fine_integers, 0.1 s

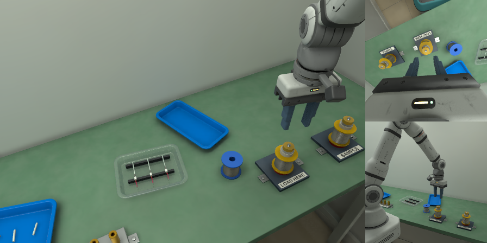R 489 -145 179, 1 0 -100, 9 100 0, 38. Base. Camera 113 195 608, 72 -16 -68, -26 -96 -5
48909,-14535,17857,1472,31296,-58,3834,0,0,0

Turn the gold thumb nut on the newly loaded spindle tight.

48950,-14553,18318,1471,31320,-48,3834,21,0,0
